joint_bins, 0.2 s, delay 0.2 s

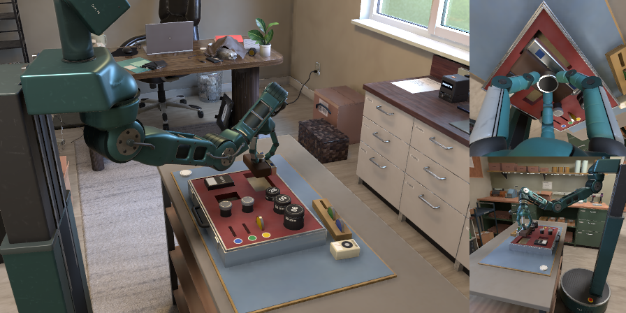R joints -38 58 62 41 -105 118, 481 406 164, 0 0 -100, 45 -90 0, 31, tips 0 -23 151, 21 12 151, -21 12 152. Torso joints 615. Base. Camera 220 -1000 885, 11 89 -45, 99 -13 -1

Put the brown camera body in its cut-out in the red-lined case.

128 130 128 128 127 130 29 128 128 128 128 128 128 128 128 128 113 128 128 128
